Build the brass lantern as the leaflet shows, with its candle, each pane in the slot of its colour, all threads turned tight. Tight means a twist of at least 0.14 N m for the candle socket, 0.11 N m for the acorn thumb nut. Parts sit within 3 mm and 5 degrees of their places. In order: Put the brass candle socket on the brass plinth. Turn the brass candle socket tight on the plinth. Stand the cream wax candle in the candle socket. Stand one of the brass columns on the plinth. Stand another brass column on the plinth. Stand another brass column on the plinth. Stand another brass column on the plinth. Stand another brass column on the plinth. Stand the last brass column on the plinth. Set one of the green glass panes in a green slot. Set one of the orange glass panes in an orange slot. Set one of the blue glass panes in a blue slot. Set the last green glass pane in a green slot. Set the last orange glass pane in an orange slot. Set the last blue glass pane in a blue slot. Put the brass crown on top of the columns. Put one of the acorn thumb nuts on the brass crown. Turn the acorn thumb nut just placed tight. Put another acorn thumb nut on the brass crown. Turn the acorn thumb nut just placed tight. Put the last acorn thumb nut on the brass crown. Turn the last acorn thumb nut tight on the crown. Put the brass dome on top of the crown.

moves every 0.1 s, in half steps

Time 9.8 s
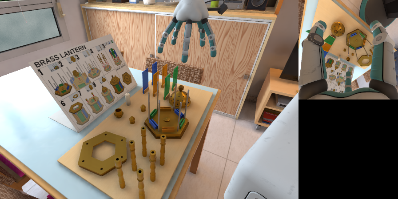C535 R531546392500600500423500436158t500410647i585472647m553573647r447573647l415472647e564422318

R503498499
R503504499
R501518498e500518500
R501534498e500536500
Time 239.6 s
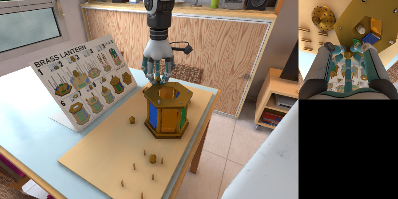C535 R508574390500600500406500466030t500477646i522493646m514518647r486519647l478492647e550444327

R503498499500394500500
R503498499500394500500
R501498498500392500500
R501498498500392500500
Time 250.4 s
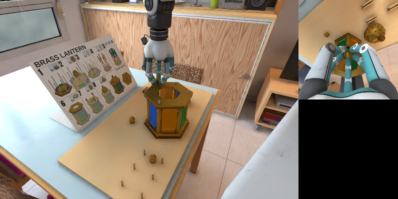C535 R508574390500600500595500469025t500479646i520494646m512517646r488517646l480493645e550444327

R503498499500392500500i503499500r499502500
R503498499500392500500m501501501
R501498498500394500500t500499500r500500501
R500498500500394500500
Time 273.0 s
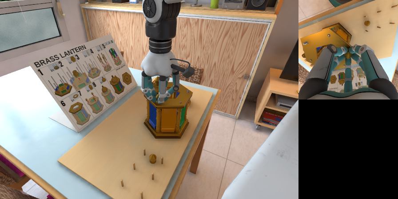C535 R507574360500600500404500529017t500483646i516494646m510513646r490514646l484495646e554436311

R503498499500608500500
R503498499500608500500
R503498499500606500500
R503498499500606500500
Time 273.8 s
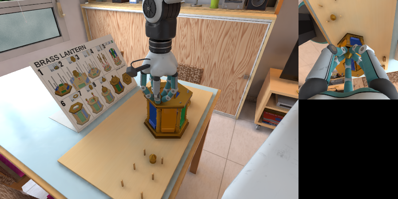C535 R507574360500600499531501595017t500483646i516495646m510514646r490514646l484495646e554436311

R503498499500606500500
R503498499500608500500
R503498499500608500500
R503498499500606500500t500510495i489504494m492489493r509488492l511503494
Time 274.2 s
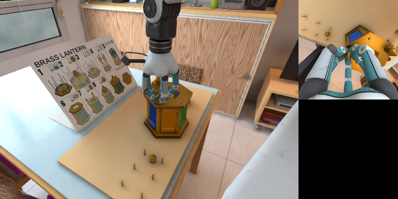C535 R507574360500600500590500544017t500483646i516495646m510514646r490513646l484495646e554436311

R503498499500606500500t500504498i495502498m496496497r504495497l505501498
R503498499500608500500t500499500i501500500m500501500r500501500l499500500
R503498499500608500500
R503498499500606500500m500501500r499500500
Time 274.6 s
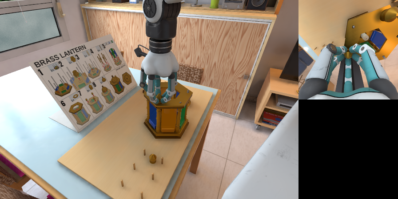C535 R507574360500600500594500467021t500481647i518494647m511515647r489515647l482495646e554436311

R503498499500552500500t500499500i500500499r499500500l500499500
R503498499500466500500t500498499i502500499m501502499r498501499l498499499
R503498499502410501500t500496499i504499499m502503499r498503499l496498499
R503498499502394501500t500497500i503499500l497499500
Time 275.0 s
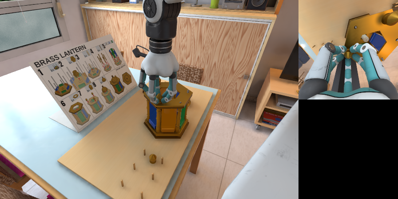C535 R507574360500600500600500494026t500478646i520494645m512517646r488517646l480493645e554436311

R503498499500394500500
R503500499500394500500m501501501r499501501
R502500501500392500500
R502498501500392500500
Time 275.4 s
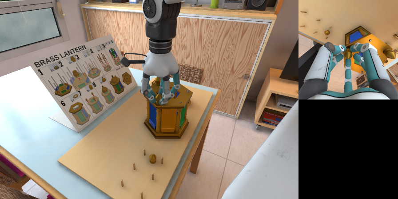C535 R507574360500600500574500567030t500477647i521493646m513519647r486518647l478493646e554436311

R503498499500394500500i501500501
R503498499500394500500
R503498499500392500500
R503498499500392500500
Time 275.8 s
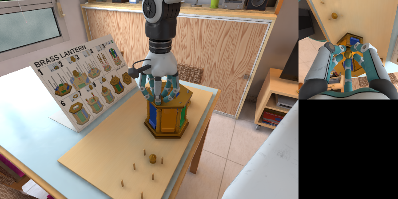C535 R507574360500600500514500599030t500477647i522493647m513519647r486518647l478493646e554436311

R503498499499394502500
R503498499499394502500
R502498501500392500500
R502498501500392500500
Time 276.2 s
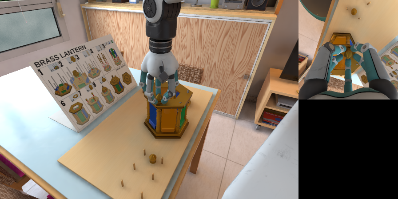C535 R507574360500600500431500573030t500477647i522493647m513519647r486518647l478493646e554436311

R503498499500394500500
R503498499500394500500
R503498499502392501500
R503500499502392501500
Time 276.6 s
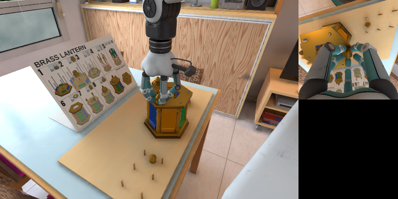C535 R507574360500600500400500502030t500477647i522493647m513519647r486518647l478493646e554436311

R503498499500394500500
R503498499500394500500
R503498499500392500500
R503498499500392500500
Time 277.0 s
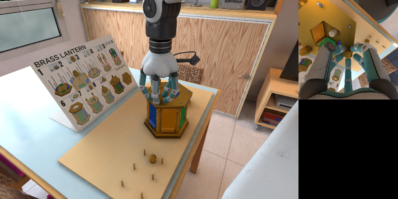C535 R507574360500600500429500430030t500477647i522493647m513519647r486518647l478493646e554436311

R503498499500394500500
R503498499500394500500
R503500499502392501500
R502500501502392501500t500503500i497501500m498497500r502497500l502501501
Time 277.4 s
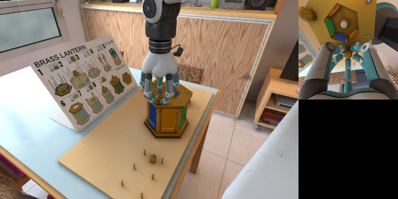C535 R507574360500600500490500400030t500477647i522493647m513519647r486518647l478493646e554436311

R503498499500394500500t500505500i495501500m497496500r504496500l504501501
R503498499500408500500t500505500i495502500m497495500r504495500l505502500
R503498499500446500500t500505500i494502500m497495500r504495500l506502500
Rt500501500i494502500m499499500r501499500l506502500
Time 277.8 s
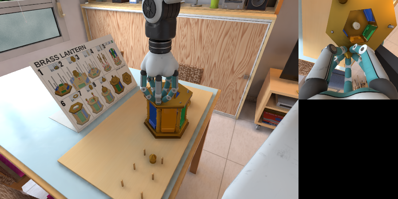C535 R507574360500600500550500414020t500482647i518495647m511515648r489514648l482494647e554436311

R503498499499498502500t500502499i497501498m498497498r502497498l503501498
Rt500506497i492502495m494492495r506492495l508503495
Rt500510494i486504491m491487491r510487491l513504491
R503498499500514500500t500512493i484505490m490486490r511486490l515505490
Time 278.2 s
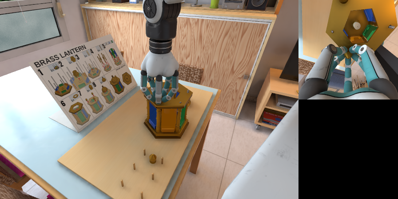C535 R507574360500600500550500414018t500483646i517495647m510514647r490513647l484495646e554436311

R502498501500552500500t500511494l515505491
R502496501500588500500m491487492
R503496499500604500500
R503496499500608500500
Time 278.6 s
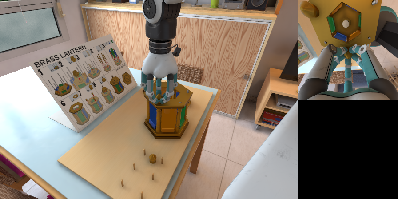C535 R507574360500600500489500401017t500483646i516495646m510514647r490513647l484495646e554436311

R503496499500608500500
R503496499500608500500
R503496499500608500500
R503496499500606500500
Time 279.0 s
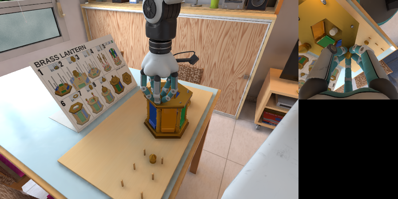C535 R507574360500600500427500431017t500483646i516495646m510514647r490513647l484495646e554436311

R503496499500606500500
R503496499500608500500
R503496499500608500500
R503496499500606500500
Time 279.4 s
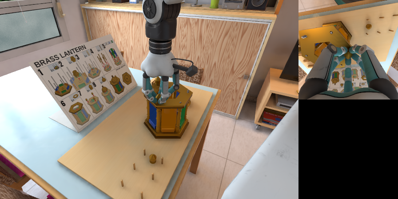C535 R507574360500600500401500514017t500483646i516495646m510514647r490513647l484495646e554436311

R503496499500606500500
R503496499500608500500
R503496499499608502500
R503496499499608502500
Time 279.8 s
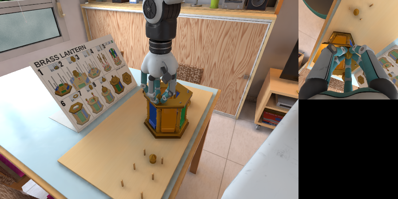C535 R507574360500600500440500580017t500483646i516495646m510514647r490513647l484495646e554436311

R503496499500606500500
R503496499500606500500
R503496499500608500500
R503496499500608500500
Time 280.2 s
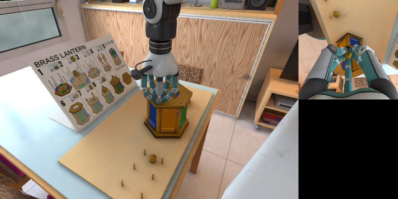C535 R507574360500600500516500599017t500483646i517495646m510514647r490513647l484495646e554436311

R503496499499606502500
R503496499499606502500
R503496499500608500500
R501496498500608500500
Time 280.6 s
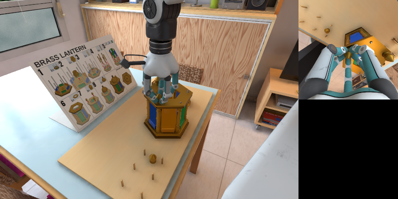C535 R507574360500600500581500558017t500483646i517495646m510514647r490513647l484495646e554436311

R500496500500608500500t500508496i489504494m492490494r507490494l511503494
R502496501500606500500t500503499i496501498m497496498r502496498l504501498
R502496501500606500500t500499500i501500500m501500500r500501500l499500500
R503496499500608500500m501500500
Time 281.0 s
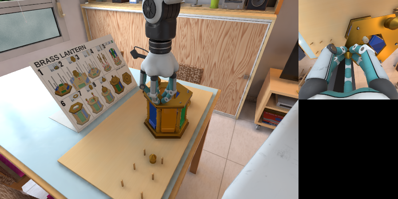C535 R507574360500600500598500483020t500481647i518494647m511515647r489515648l482495647e554436311

R503498499500602500500t500499500i501500500m501500500r500500499
R503498499502536501500m500501499r499500499l500499499
R503498499502452501500t500497499i503499499m501503499r498502499l498499499
R503498499500404500500t500496499m502504499r497503499l496498499
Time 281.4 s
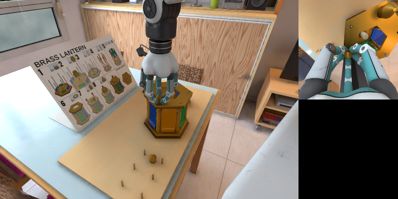C535 R507574360500600500597500478024t500479646i519494646m512516647r488516646l481494646e554436311

R503498499500394500500t500497500i503499500m502502500r498502500l497499500
R503498499500392500500m501502500r498502500
R503498499500392500500
R504500500500394500500r500501500
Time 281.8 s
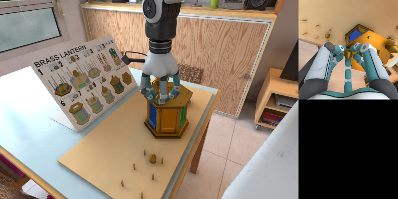C535 R507574360500600500584500554029t500477646i521493646m513519646r486518646l479493646e554436311

R504500500500394500500
R503498499500392500500
R503498499500392500500
R503498499500394500500
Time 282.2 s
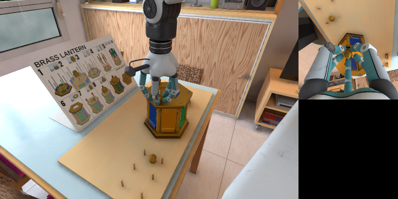C535 R507574360500600500529500596030t500477647i522493646m513519646r487519646l479493646e554436311

R503498499500394500500
R502498501500392500500
R502498501500392500500
R503498499500394500500
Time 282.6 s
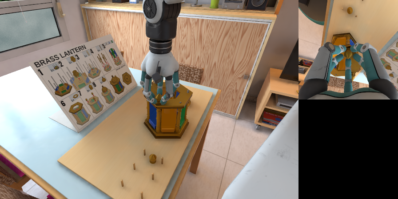C535 R507574360500600500452500588030t500477647i522493646m513519646r487519646l479493646e554436311

R503498499500394500500
R503498499500392500500
R503498499500392500500
R503498499500394500500
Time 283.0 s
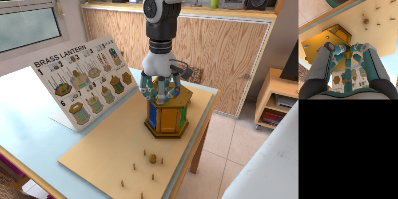C535 R507574360500600500402500518030t500477647i522493646m513519646r487519646l479493646e554436311

R503498499500394500500
R503500499500394500500
R502500501500392500500
R502498501502392501500
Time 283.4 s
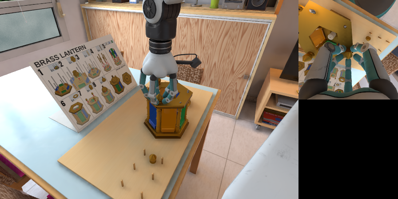C535 R507574360500600500418500442030t500477647i522493646m513519646r487519646l479493646e554436311

R503498499502394501500
R503498499500394500500
R503498499500392500500
R503498499500392500500
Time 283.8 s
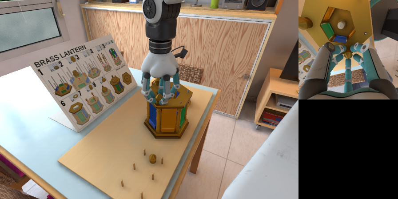C535 R507574360500600500474500403030t500477647i522493646m513519646r487519646l479493646e554436311

R503498499500394500500t500503500i497501500m498497500r502498500l502501500
R503498499500394500500t500505500i495501500m497496500r503496500l504501500
R503498499500412500500t500505500
R503498499502454501500t500505500i495502500m497496500r503496500l504501500
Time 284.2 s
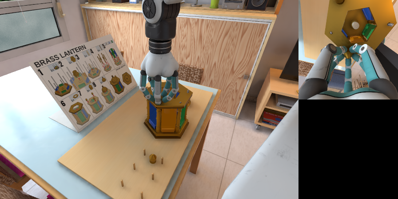C535 R507574360500600500550500413021t500481647i518494647m511516647r489516647l482494646e554436311

Rt500500499i495502500m497496500r503496500l504501500
R503498499499500502500t500501499i498500499m499499499r501499499l501500499
Rt500506497i493502496m496494496r504495496l506502497
Rt500510495i488504492m493490493r507490493l511504493
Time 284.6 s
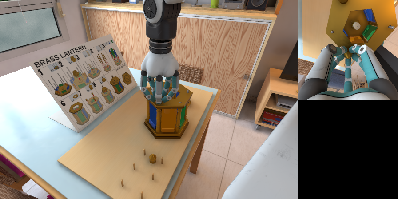C535 R507574360500600500551500414019t500482646i517495647m510514647r490514646l483494646e554436311

R503498499500520500500t500508496i489504493m494491494r506491494l510504494
R503498499500562500500l509503495
R503496499500594500500
R503496499500606500500t500509496i488504493m493490493r507490494l511504494
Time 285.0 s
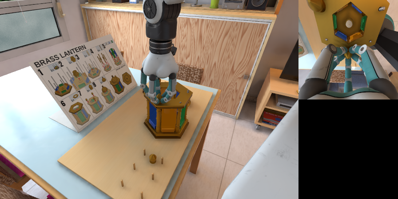C535 R507574360500600500504500400018t500483646i516495646m510514646r490514646l483494646e554436311

R503498499500606500500t500510495i486504492m492488492r508488492l513504493
R503496499500606500500i485504492
R503496499500608500500t500510495
R503496499500608500500
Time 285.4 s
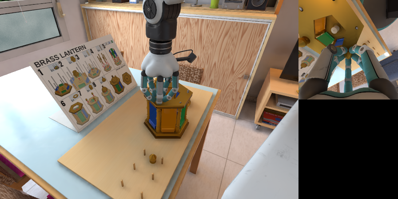C535 R507574360500600500439500421018t500483646i516495646m510514646r490514646l483494646e554436311

R502496501500606500500
R502496501500606500500
R503496499500608500500
R503498499499608502500
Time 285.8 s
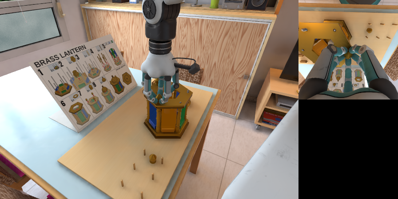C535 R507574360500600500400500498018t500483646i516495646m510514646r490514646l483494646e554436311

R502498501499608502500
R502496501500608500500
R503496499500606500500
R504496500500606500500
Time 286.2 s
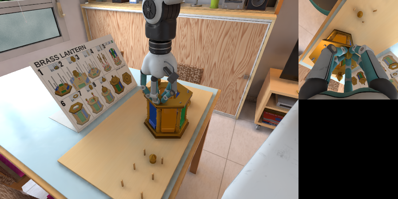C535 R507574360500600500428500570018t500483646i516495646m510514646r490514646l484494646e554436311

R504496500500608500500
R503496499500608500500
R503498499500606500500
R504498500500606500500
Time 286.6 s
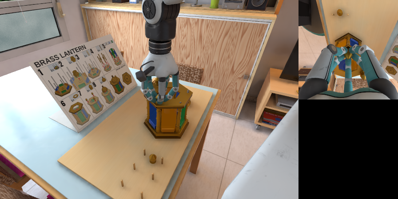C535 R507574360500600500499500600018t500483646i516495646m510514646r490514646l484495646e554436311

R504496500502608501500
R503496499502608501500
R503496499500606500500
R503496499499606502500
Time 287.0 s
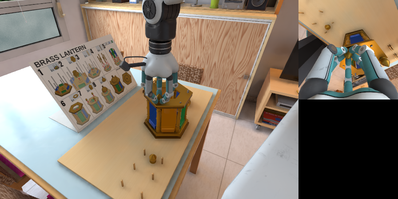C535 R507574360500600500564500577018t500483646i516495646m510514646r490514646l484494646e554436311

R503498499500608500500
R503496499500608500500t500507497i490503495m494492495r505492495l509503495
R503496499500606500500t500502499i498501499m499498499r501498499l502501499
R503498499500606500500t500499500i501500500m500501500r500501500l499500500
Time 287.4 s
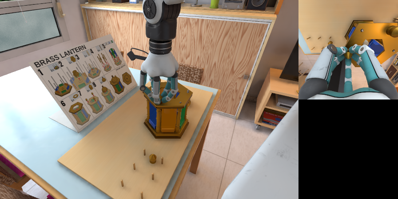C535 R507574360500600500600500499019t500482647i517494647m510515646r490515646l483494646e554436311

R503498499500608500500
R503498499500594500500t500499500m500500499r499500500l499500500
R504498500500518500500i501500500m500501500r499500500l499499500
R503498499500438500500t500497499i503499499m502503499r498502499l497499499
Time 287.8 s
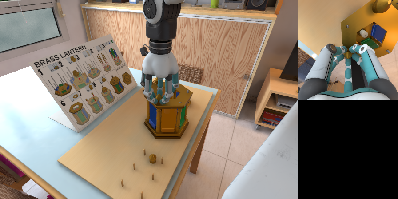C535 R507574360500600500590500457022t500481647i518494647m511516646r489516646l481494646e554436311

R503498499500400500500t500496499
R503498499500394500500t500497500r499502500l498499500
R503498499502394501500i502499501m501501501r499501501
R502498501502392501500r499501501
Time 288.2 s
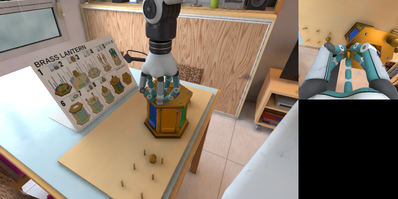C535 R507574360500600500592500540029t500477646i521493646m513518646r487518646l479493646e554436311

R503498499500392500500l499500501
R503498499498394499500
R503498499500394500500
R502498501499392502500
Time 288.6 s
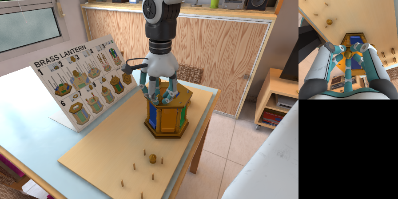C535 R507574360500600500535500594029t500477646i522493647m513518647r487518646l478493647e554436311

R503498499500392500500
R503500499500394500500
R503498499500394500500
R502498501500394500500
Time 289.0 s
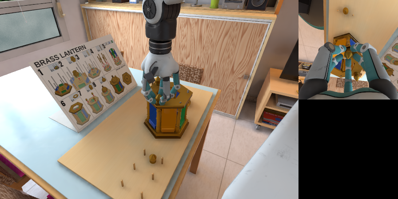C535 R507574360500600500467500594029t500477646i522493647m513518647r487518646l478493647e554436311

R503498499500392500500
R503498499500392500500
R503498499500394500500
R503498499500394500500
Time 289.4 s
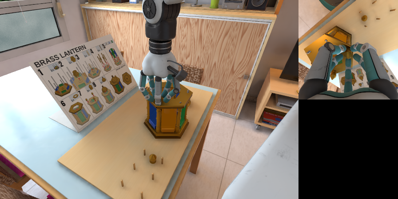C535 R507574360500600500406500534029t500477646i522493647m513518647r487518646l478493647e554436311

R503498499500392500500
R503498499500392500500
R503498499500394500500
R502500501500394500500
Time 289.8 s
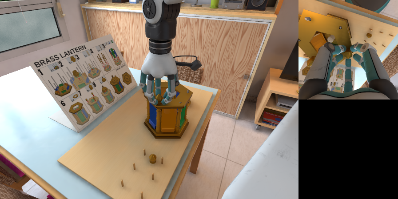C535 R507574360500600500410500456029t500477646i522493647m513518647r487518646l478493647e554436311

R502500501499392502500
R503498499499392502500
R503498499502394501500
R503498499502394501500
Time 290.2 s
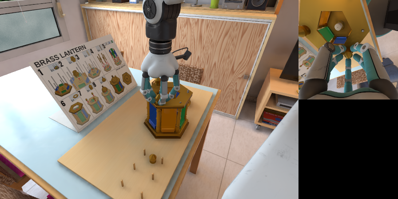C535 R507574360500600500468500405029t500477646i522493647m513518647r487518646l478493647e554436311

R503498499500392500500i499501500l501500500
R503498499500392500500t500504500i495502500m498497500r502497500l504501500
R503498499500394500500t500505500i494502500m497496500r503496500l505502500
R503498499500422500500t500505500i494502499m497496500l505502500
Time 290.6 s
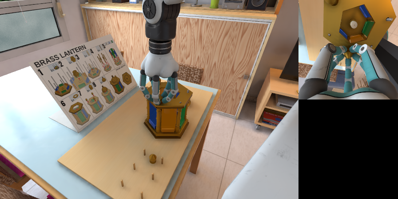C535 R507574360500600500537500407024t500480647i518494647m512516647r488516647l481494647e554436311

R503498499500464500500t500505500i494502499m497496500r503496500l505502500
Rt500500499i499500499r500499500l506502500
Rt500503498i493502497m497495497r503496497l505502497
Rt500507496i488503493m494491493r507491494l510503493
Rt500508496i487504493m494491493r507491494l510504493
